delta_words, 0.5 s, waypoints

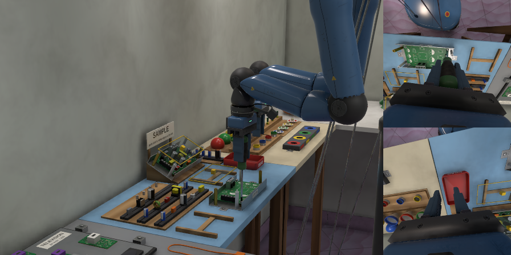R 239 525 2023, 0 100 0, -42 0 -91, 32. L 143 489 1607, 0 100 0, -53 0 -85, 31. Base. Camera 650, 0 24 97, 100 1 0

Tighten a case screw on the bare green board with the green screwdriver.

R right 0 L right 1 up 1 cw 62 close 31 B500500500
